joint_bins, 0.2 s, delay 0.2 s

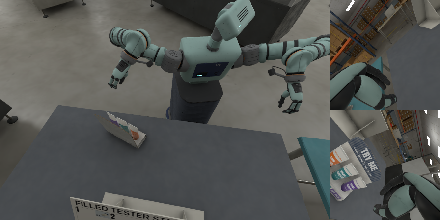R joints 104 135 -56 132 129 -130 96, 302 -500 258, -14 -33 -93, 77 -63 11, 20, tips 13 23 104, 17 56 105, 3 56 105. L joints 127 87 -81 128 109 -93 99, 482 201 222, 14 0 -99, -99 0 -14, 21, tips 13 -22 104, 18 -56 106, 4 -56 105. Torso joints 167. Base. Camera 790 -369 735, -57 9 -82, 13 99 3

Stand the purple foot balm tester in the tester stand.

128 128 129 128 129 127 128 62 128 128 128 128 128 128 128 128 128 128 128 128 128 128 128 128 68 128 128 128 128 128 128 128 128 128 128 128 128 128
